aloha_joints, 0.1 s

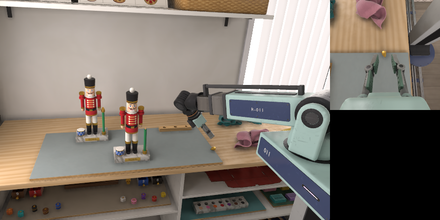R joints 59 76 50 50 -34 -96 -59, 180 -471 115, -64 -2 -77, -3 100 0, 34. Torso joints 698. Base. Camera 682 594 705, -23 -89 -38, -97 23 6
[1.036, 1.320, 0.050, 0.050, -0.601, -1.682, -1.027, 0.35, 0.698, 0.000, 0.000, 0.000]

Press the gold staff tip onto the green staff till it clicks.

[1.040, 1.226, 0.040, 0.040, -0.730, -1.529, -1.117, 0.35, 0.698, 0.000, 0.000, 0.000]
